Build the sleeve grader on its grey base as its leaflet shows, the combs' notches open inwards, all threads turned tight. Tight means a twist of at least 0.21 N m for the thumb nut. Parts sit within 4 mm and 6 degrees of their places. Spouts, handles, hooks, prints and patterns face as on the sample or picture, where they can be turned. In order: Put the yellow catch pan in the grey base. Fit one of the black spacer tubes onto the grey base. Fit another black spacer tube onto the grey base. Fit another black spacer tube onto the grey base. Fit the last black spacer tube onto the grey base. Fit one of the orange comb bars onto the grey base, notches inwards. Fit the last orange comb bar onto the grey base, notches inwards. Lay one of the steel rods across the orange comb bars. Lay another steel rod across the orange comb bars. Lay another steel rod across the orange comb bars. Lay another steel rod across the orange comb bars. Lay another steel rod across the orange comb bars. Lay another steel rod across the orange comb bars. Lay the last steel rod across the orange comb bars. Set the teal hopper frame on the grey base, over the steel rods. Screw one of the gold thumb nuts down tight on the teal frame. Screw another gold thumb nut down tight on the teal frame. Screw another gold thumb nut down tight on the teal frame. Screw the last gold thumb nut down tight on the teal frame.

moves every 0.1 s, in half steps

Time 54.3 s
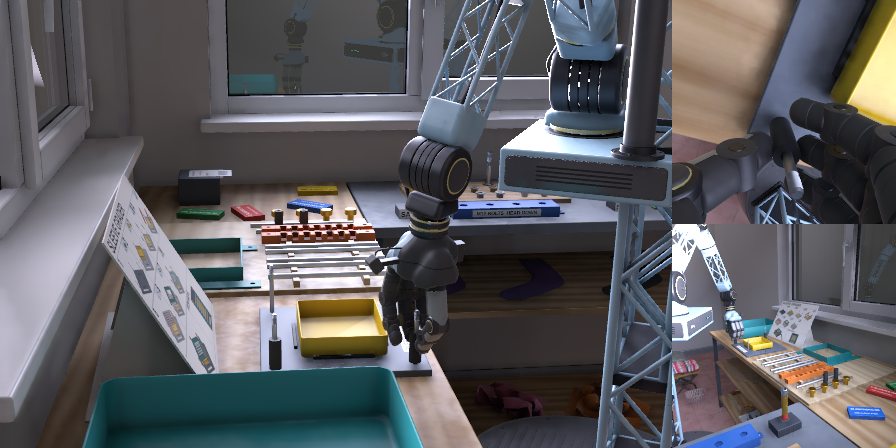C516 R533642586494599512458487590015t500480676i530513677m500519679r470512677e583472613

R501504502
Ri500501500
hold
hold
Rt500503499m500495498
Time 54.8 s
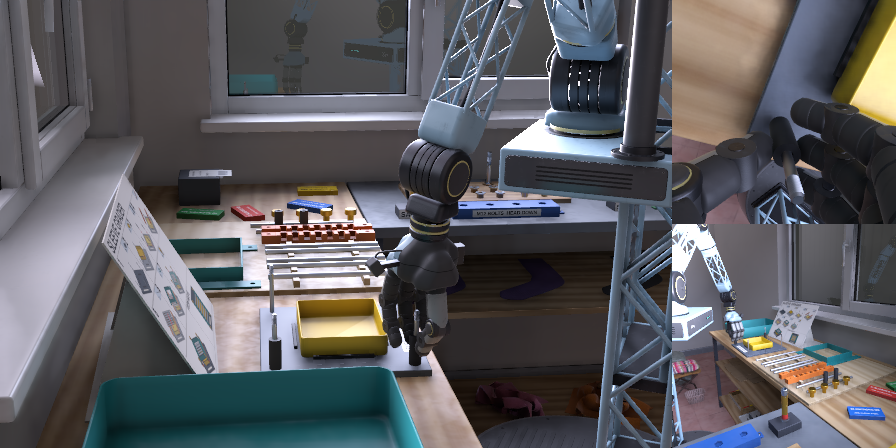C516 R533642587494599512458487590016t500480676i530513677m500519679r470513677e582473613

Rt500499500i500499500m500499500
Ri500499500m500501500r500501500
Rt500499500i500501500
Rt500499500i500502500m500501500r500502500
Rt500499500i500503500m500501500r500502500
Rt500495499i500506500m500505499r500506500
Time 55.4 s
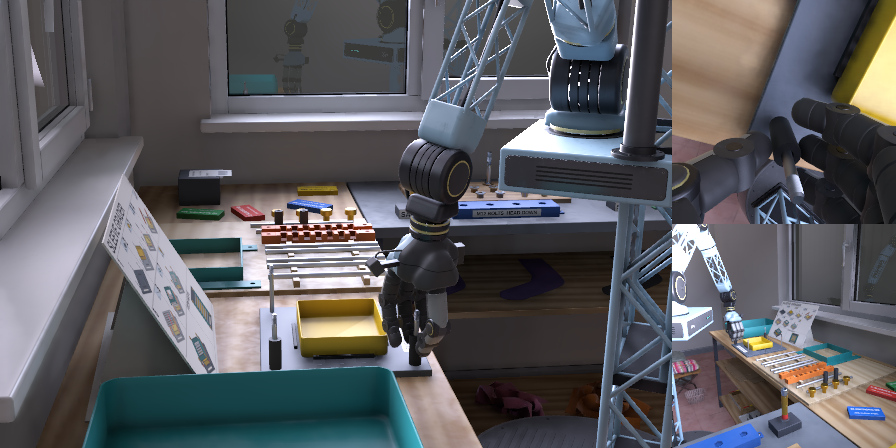C516 R533642587494599512458487590019t500478676i530514677m500521679r470514677e582473613

Rt500492500i500510501m500507499r500510501
Rt500493500i500510501r500511501
Ri500508501
Rm500501500
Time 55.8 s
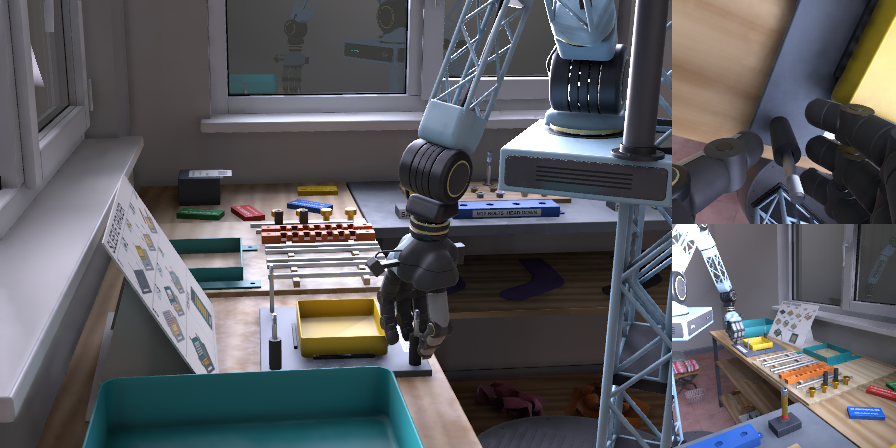C516 R533642587494599512458487590032t500472676i530525678m500527678r470525678e582473613

hold
R500490500
R500474500
R500446500
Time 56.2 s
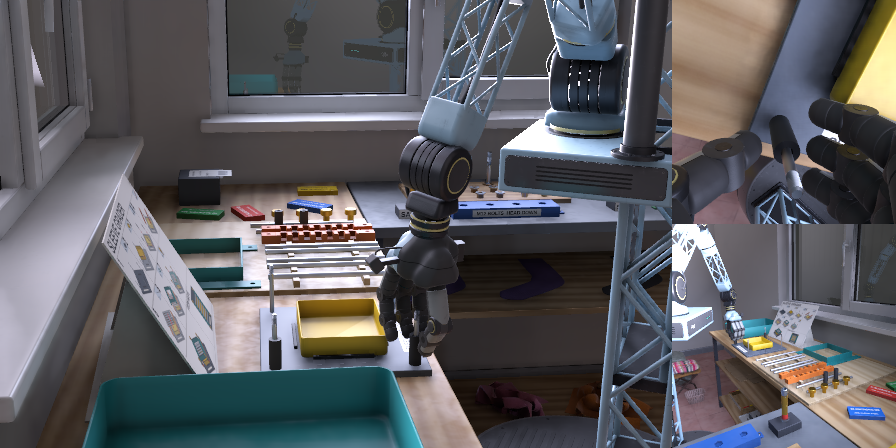C516 R533640586494599512458487590033t500471676i530526678m500527678r470526678e583471614

R501420502
R501414502
R500428504
R494450522
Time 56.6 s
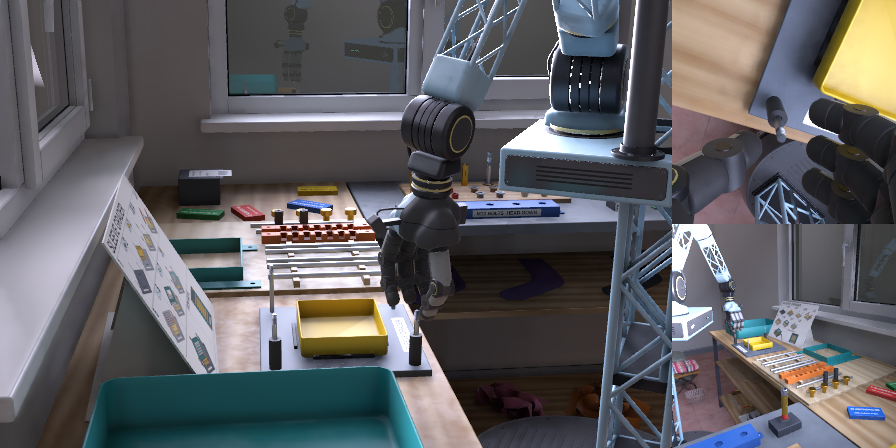C516 R534626587494599511458487590033t500471676i530527678m500527678r470526678e589461622

R484468552500502500500
R475484588499504498500
R465492616499506498500
R461498632500506500500
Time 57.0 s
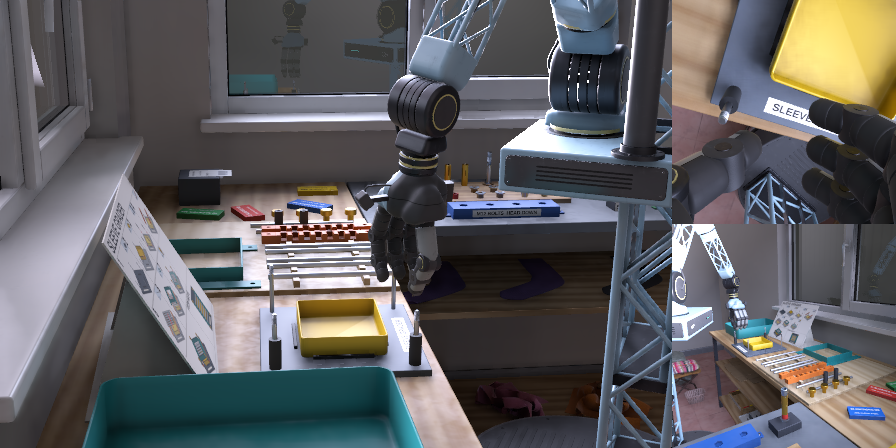C516 R529620602495599511460488591033t500471676i530527678m500527678r470526678e586456631

R461498639500506500500
R461498639502506499500
R458500640502506499500
R459500639502506499500
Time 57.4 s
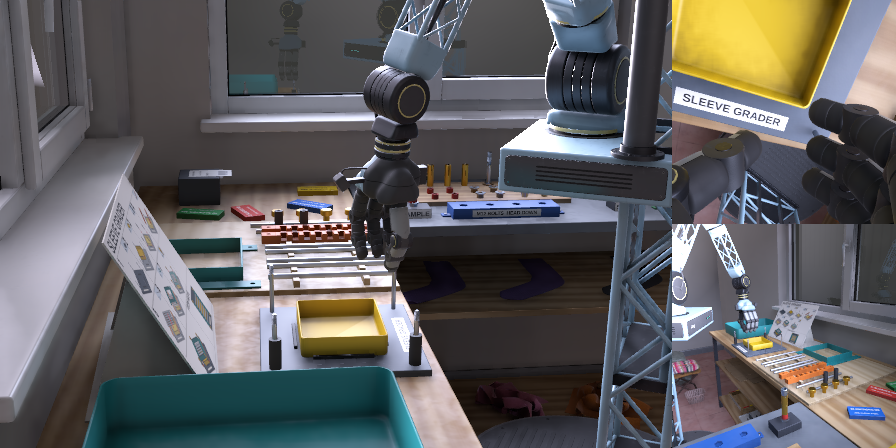C516 R521620630495599511463488592033t500471676i530527678m500527678r470526678e578451644

R459498639500506500500
R459498639500506500500
R459500639500506500500
R461500637501506502500e456496572
